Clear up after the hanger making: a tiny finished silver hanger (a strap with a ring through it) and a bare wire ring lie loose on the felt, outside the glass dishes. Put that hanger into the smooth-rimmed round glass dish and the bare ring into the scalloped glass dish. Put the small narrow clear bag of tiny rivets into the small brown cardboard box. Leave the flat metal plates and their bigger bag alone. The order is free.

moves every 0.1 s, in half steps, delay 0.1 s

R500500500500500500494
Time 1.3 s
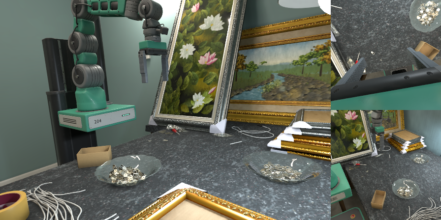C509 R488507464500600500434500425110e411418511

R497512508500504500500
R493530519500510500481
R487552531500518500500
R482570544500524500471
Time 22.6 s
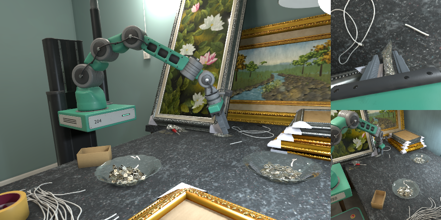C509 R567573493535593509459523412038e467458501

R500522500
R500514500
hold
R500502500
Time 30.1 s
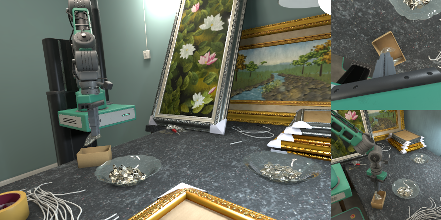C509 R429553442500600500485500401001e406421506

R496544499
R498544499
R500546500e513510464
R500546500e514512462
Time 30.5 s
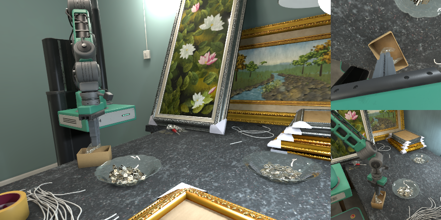C509 R428564441500600500485500401001e409424497

R500546500e513514464
R500540500e511514470
R500532500498500499513e509512476
R500520500e505508485
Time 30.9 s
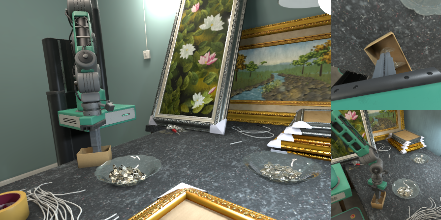C509 R428572442500600500485500401001e411426491

Re502504494
hold
hold
hold
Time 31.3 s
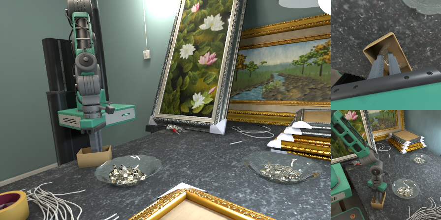C509 R428574442500600500485500401014e412427489

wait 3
R500478500
R500454500500500500509
R501426498
R500408500500500500534
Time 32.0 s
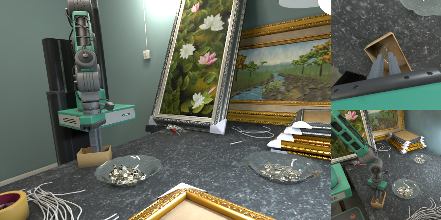C509 R428567442500600499485499401014e410424497

R500396500
R499400502502500501536
R500420500
R500444500
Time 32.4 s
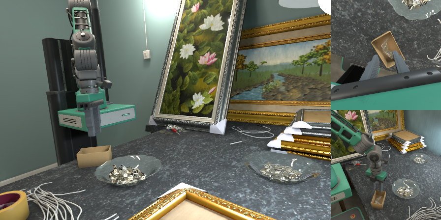C509 R428547442500600499485499401047e405419512

R500470500
hold
hold
hold
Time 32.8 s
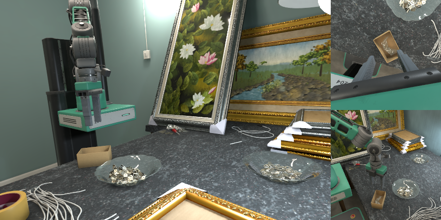C509 R428541442500600500485500401060e404419514

hold
hold
hold
hold
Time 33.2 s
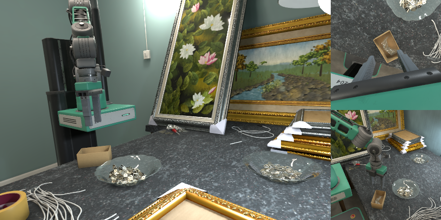C509 R428541442500600500485500401060e404419513

hold
hold
hold
hold
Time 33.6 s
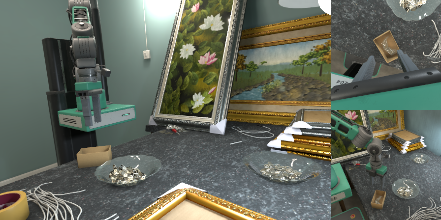C509 R428541442500600500485500401060e404419513

done
